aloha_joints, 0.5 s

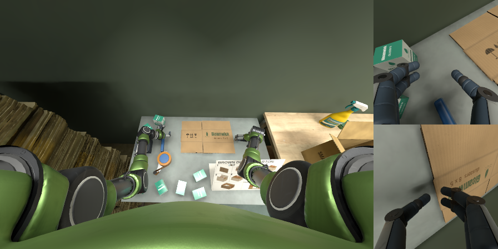R joints 32 16 55 -9 -59 -104, 516 -430 58, 26 43 -87, 13 87 47, 18, tips 0 -19 145, 12 18 147, -12 16 146. L joints 10 6 67 49 -75 11, 581 174 100, 68 -24 -69, -54 -81 -24, 60, tips 0 39 146, 12 -38 146, -12 -38 147. Torso joints 816. Base. Head 0 60. Camera 101 -1 1025, 50 0 -87, 0 -100 0
[0.169, 0.099, 1.174, 0.851, -1.312, 0.190, 0.47, 0.000, 0.039, 0.146, 0.012, -0.038, 0.146, -0.012, -0.038, 0.147, 0.562, 0.288, 0.963, -0.156, -1.031, -1.812, 0.15, 0.000, -0.019, 0.145, 0.012, 0.018, 0.147, -0.012, 0.016, 0.146, 0.816, 0.000, 0.000, 0.000, 0.002, 1.046]

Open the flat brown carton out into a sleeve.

[0.168, 0.098, 1.174, 0.850, -1.311, 0.189, 0.47, 0.000, 0.039, 0.146, 0.012, -0.038, 0.146, -0.012, -0.038, 0.147, 0.535, 0.322, 0.808, -0.177, -0.916, -1.758, 0.15, 0.000, -0.019, 0.145, 0.012, 0.018, 0.147, -0.012, 0.017, 0.146, 0.816, 0.000, 0.000, 0.001, 0.002, 1.045]
